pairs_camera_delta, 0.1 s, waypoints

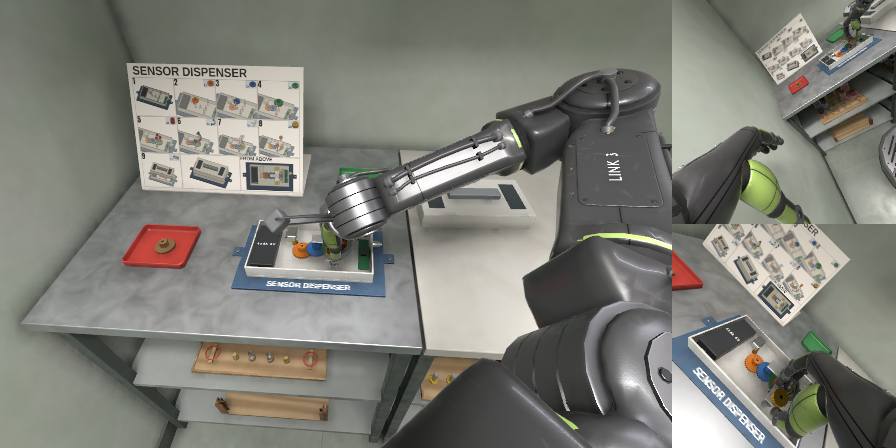R -6 47 611, -1 71 71, -15 -70 70, 28, tips 15 25 124, 24 68 126, 6 67 125, -10 43 56, -22 42 51. L -480 277 102, 0 71 71, 7 71 -70, 96, tips 15 12 123, 21 -106 124, 4 -106 125, -13 -107 122, -28 -104 102. Base. Head -36 45. Camera 1343, 0 -71 -71

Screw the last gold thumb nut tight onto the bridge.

R: position x=+1 y=+0 z=+0 rotation rx=+0.6 ry=-29.8 rz=-30.0 grip=+1 thumb thumb_x=+0 thumb_y=-1 thumb_z=+0 index index_x=+0 index_y=+1 index_z=+0 middle middle_x=+0 middle_y=+1 middle_z=+0 ring ring_x=+0 ring_y=-1 ring_z=+1 little little_x=+1 little_y=-1 little_z=+1 | L: position x=+0 y=+0 z=+0 rotation rx=+0.1 ry=-0.5 rz=-0.1 | base forward=+0 left=+0 turn_left=+0.0 | head pan=+0.1 tilt=+0.0
